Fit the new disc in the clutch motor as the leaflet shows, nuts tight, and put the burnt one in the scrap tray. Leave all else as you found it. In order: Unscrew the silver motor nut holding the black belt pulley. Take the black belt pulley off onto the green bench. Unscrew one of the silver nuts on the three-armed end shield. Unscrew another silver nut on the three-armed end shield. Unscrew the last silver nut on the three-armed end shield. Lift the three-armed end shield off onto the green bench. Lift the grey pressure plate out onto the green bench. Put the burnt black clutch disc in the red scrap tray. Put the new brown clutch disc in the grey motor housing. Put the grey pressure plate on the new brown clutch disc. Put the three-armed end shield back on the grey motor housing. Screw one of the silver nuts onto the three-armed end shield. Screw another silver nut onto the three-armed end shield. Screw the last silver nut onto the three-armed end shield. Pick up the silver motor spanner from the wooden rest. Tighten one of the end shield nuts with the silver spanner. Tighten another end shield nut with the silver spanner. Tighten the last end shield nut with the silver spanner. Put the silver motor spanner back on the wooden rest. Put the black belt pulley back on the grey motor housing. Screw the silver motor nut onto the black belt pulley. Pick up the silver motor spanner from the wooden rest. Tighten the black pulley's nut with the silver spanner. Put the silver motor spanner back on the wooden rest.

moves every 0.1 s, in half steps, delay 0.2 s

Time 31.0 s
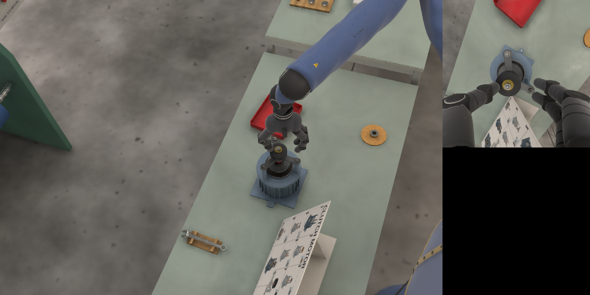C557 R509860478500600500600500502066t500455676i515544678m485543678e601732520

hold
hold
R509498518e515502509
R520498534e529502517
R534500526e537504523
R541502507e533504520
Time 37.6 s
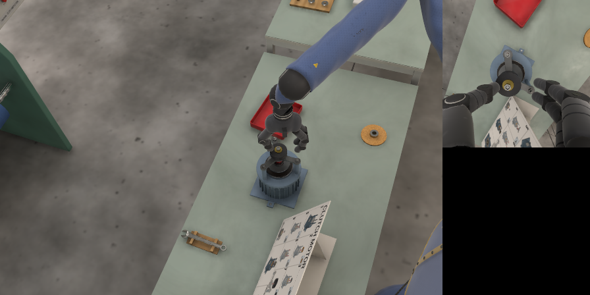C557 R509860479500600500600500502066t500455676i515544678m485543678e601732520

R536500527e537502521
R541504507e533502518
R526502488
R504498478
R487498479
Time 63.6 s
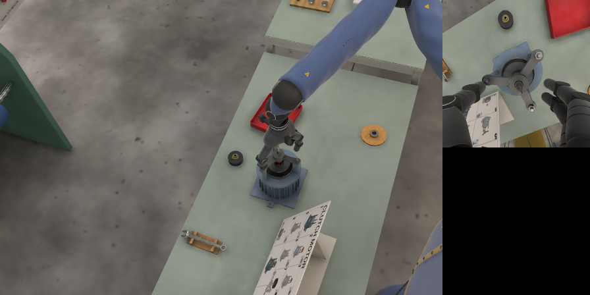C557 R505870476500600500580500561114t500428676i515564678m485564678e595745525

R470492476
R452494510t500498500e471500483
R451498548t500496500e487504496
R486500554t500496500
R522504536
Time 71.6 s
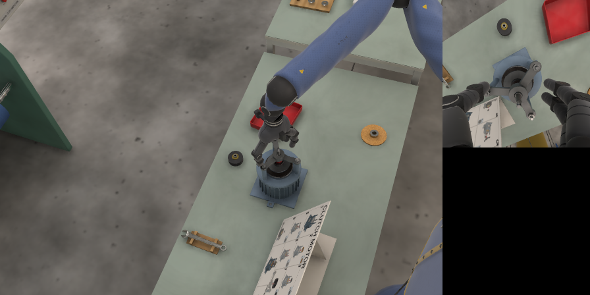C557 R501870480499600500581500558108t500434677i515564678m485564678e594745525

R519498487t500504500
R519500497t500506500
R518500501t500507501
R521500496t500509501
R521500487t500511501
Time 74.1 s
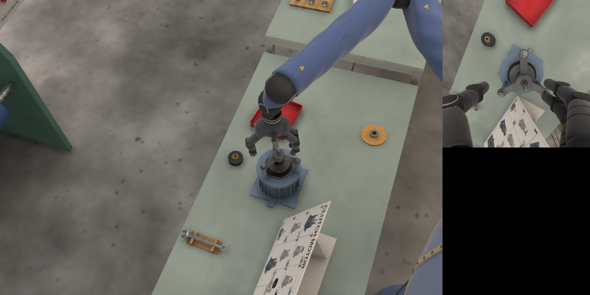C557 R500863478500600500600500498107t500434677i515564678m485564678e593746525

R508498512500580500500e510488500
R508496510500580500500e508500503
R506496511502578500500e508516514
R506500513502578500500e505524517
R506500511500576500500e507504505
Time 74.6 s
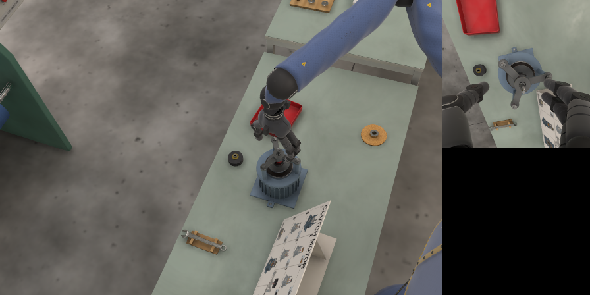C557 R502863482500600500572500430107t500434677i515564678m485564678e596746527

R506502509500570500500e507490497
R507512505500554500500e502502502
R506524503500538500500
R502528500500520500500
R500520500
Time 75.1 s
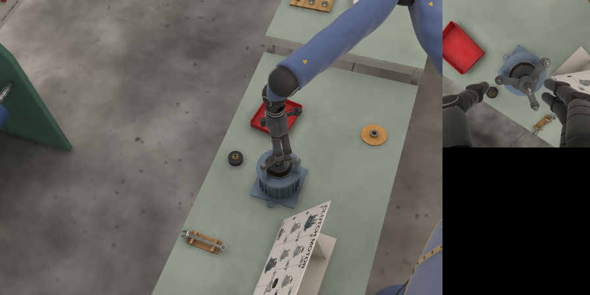C557 R503866485500600500518500402107t500434677i515564678m485564678e598747529

R501508496
R501500496
hold
hold
R512502490
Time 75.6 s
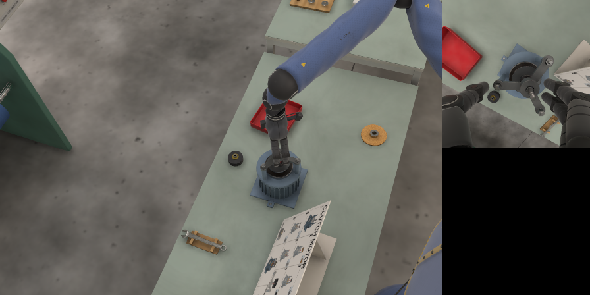C557 R503870485500600500512500401107t500434677i515564678m485564678e597750530

R519504483
R510502477
R496498475
R489498482
R484498489t500503500
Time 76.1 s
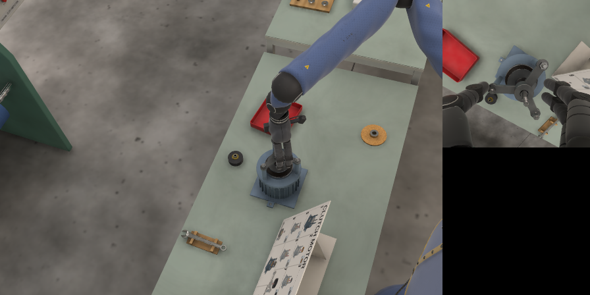C557 R506871482500600500512500401109t500433677i515564678m485564678e598751531

R484498489t500506501
R486498485t500507501
R491498482t500509501
R495498481t500511501e491500494
R491498480t500512501
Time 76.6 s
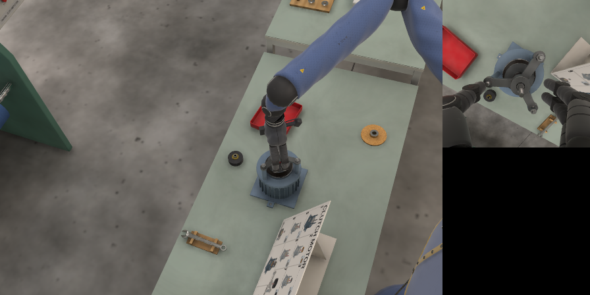C557 R502871480500600500512501401113t500428676i515564678m485564678e594751528

R484500487t500513501
R486498512
R498494532t500503501
R537492531t500496500
R571496515t500494500e558500531
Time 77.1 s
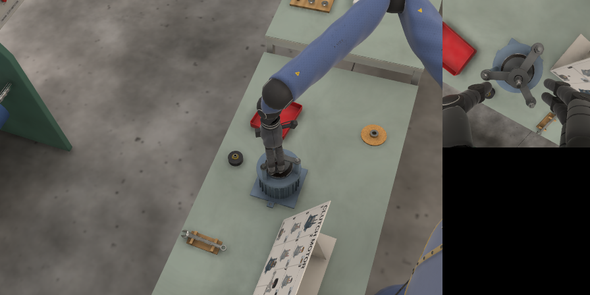C557 R499870480500600500513500401101t500440677i515564678m485564678e591750526

R560500484
R523502461t500498500
R490502468
R477502490
R482498507
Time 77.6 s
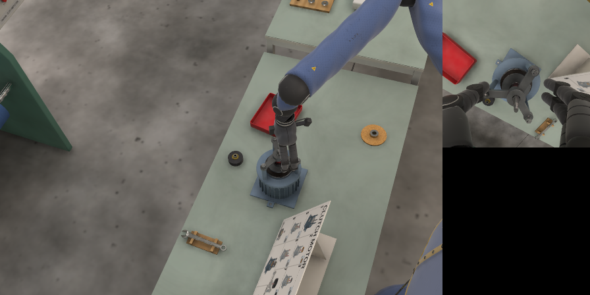C557 R509870479499600500513500401107t500435677i515564678m485564678e599750531

R484498511
R480498511
R475500504
R477502494t500501500
R482500487t500504500
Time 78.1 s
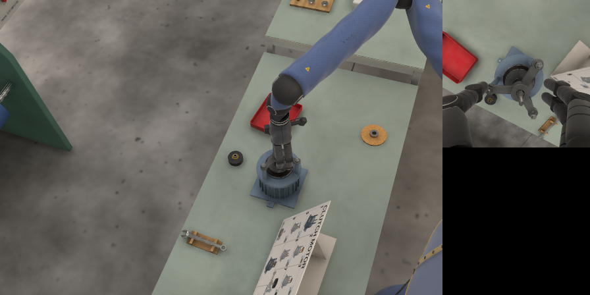C557 R505870481500600501510501401110t500431676i515564678m485564678e596750529

R491498482t500506501
R496496479t500508501
R489498480t500510501e485500491
R482498485t500513501
R484496507t500512501
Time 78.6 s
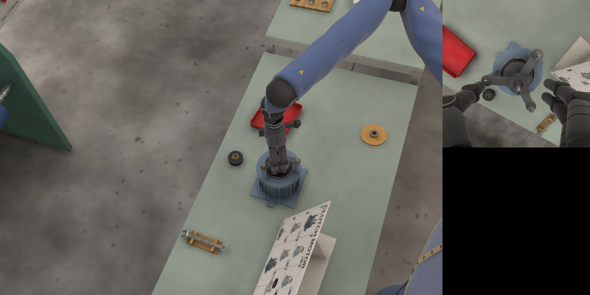C557 R501870478500600501513501401115t500427676i515564678m485564678e593751528

R498492532t500503501
R539492533t500497500
R571494515t500495500
R558498484
R523504461e496500497
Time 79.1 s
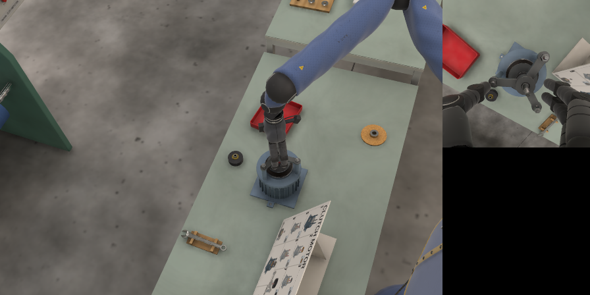C557 R504870483500600500512500401106t500436677i515564678m485564678e595750529

R491504468
R477500490
R481498507
R481498513
R480500511
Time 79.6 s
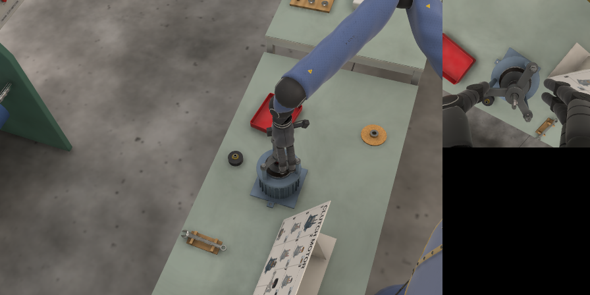C557 R508870479501600500511500401106t500436677i515564678m485564678e597750529

R477500504t500497500
R477500494
R482500487t500504500
R491498480t500506500
R496496479t500508501
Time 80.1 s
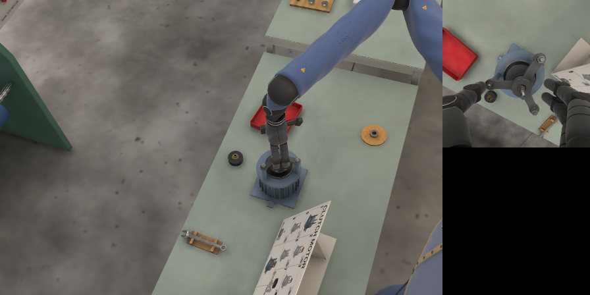C557 R503871481500600500511500401113t500428676i515564678m485564678e594750528

R489498480t500510501
R484498487t500512502
R486496510t500511501
R494492533t500504501e511500508
R516492537t500498500
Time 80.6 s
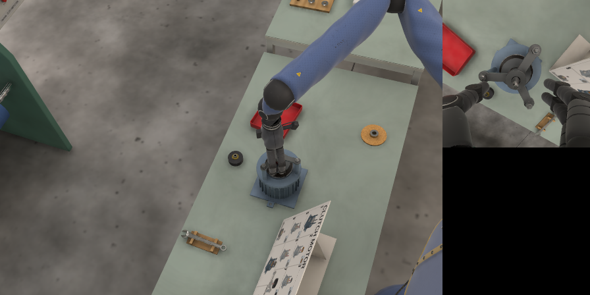C557 R499870478500600500513500401105t500436677i515564678m485564678e591750526

R534494528t500496500
R526498513
R510498502t500498500
hold
hold
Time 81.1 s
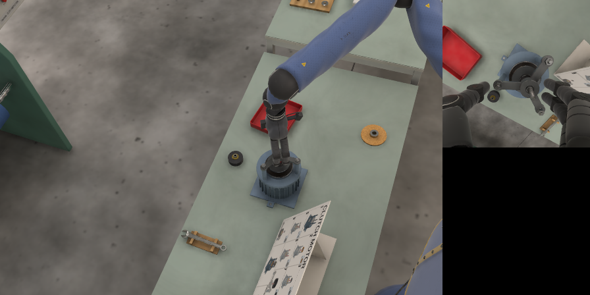C557 R503870485499600500512500401106t500435677i515564678m485564678e597750530

R496500489
R493502482
R498502477
R504500476
R502498478
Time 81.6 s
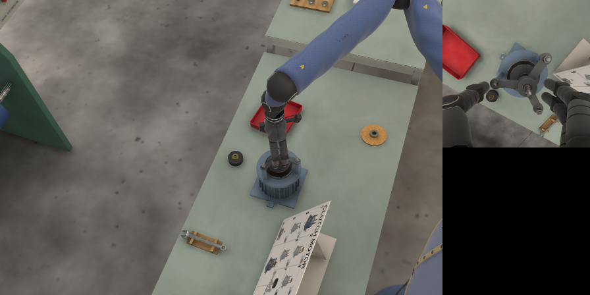C557 R502870483500600500512500401107t500435677i515564678m485564678e595751529

R495498481t500503500
R495498481t500506500
R496498479t500509501
R489498480t500511501
R482498487t500514501e482502489
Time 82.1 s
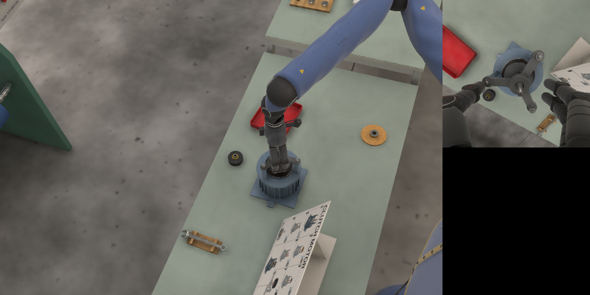C557 R502871479500600500513500401116t500426675i515564678m485564678e593751528

R486496510t500513501
R498490532t500504501
R539492533t500497500
R571496515t500495500
R558500484t500496500
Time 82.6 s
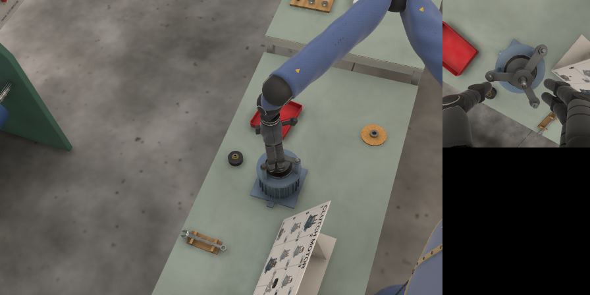C557 R500870482500600500513500401102t500439677i515564678m485564678e592750527

R523502461t500498500e494500497
R491504468t500499500
R478502488
R481500507
R481498513
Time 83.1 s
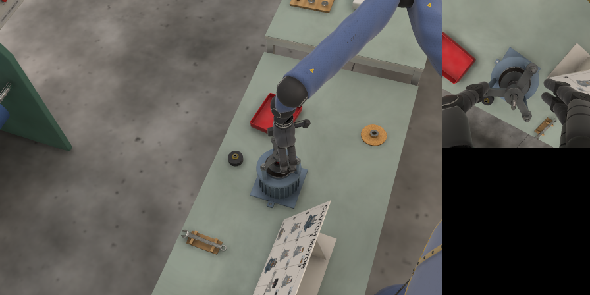C557 R508871478500600500512500401108t500434677i515564678m485564678e598750530

R480498511
R475500504t500497500
R475500493
R482498487
R491496480t500507501
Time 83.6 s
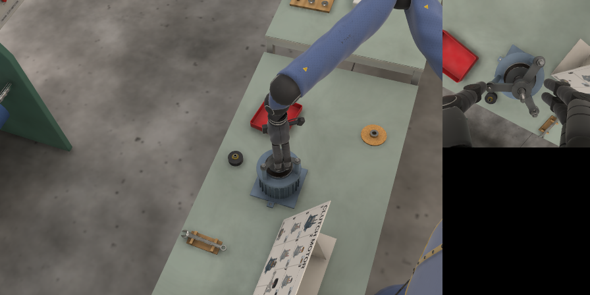C557 R504871481500600500510500401113t500429676i515564678m485564678e595750529

R496496479t500509501
R489496480t500511501
R482498485t500513501
R486496510t500512501e494502497
R498492532t500504500
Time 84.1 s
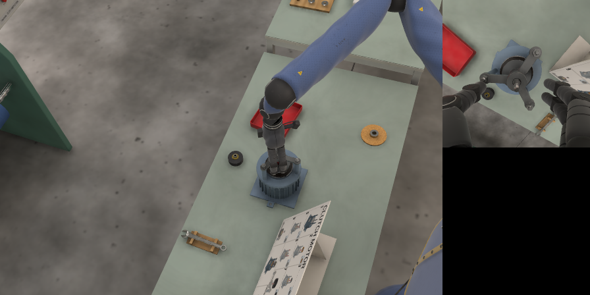C557 R500870478500600500513500401110t500432676i515564678m485564678e592750527

R537490531t500497500
R571496515
R560500484t500497500
R523504461
R491502468e478500488
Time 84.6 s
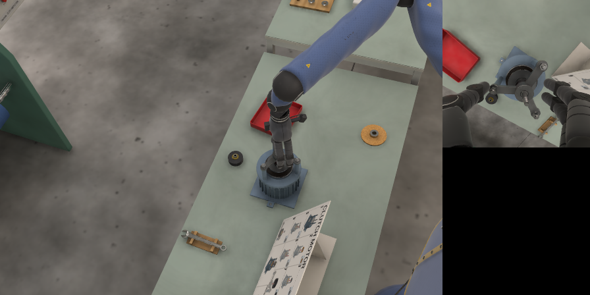C557 R508870483499600500512500401106t500435677i515564678m485564678e599750531

R477500490e480500488
R481498507
R481498513t500499500
R480498511t500497500
R475498504t500496500
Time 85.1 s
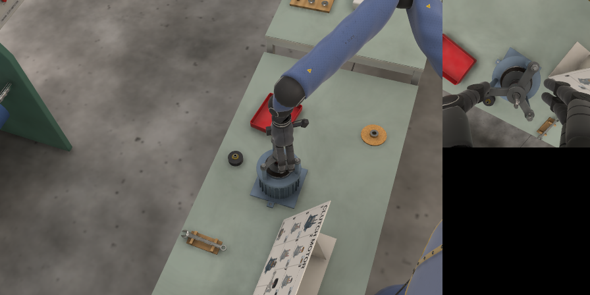C557 R507870480501600500510500400104t500437677i515564678m485564678e597750529

R475500493
R482500487
R491496480t500506501
R496496479t500508501
R489496480t500511501
